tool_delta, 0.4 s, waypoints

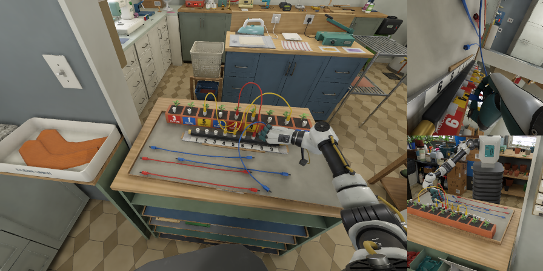R 277 558 566, -26 36 90, -96 -5 -26, 1, tips 18 34 106, 19 57 107, 6 45 62, -10 44 55, -22 42 51. Base. Head -12 45. Camera 644, 0 72 69, 100 0 0

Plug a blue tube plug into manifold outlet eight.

R507500503500500500499t501510496i501491494m500499501r500499501l501499501 B500500500 E497500
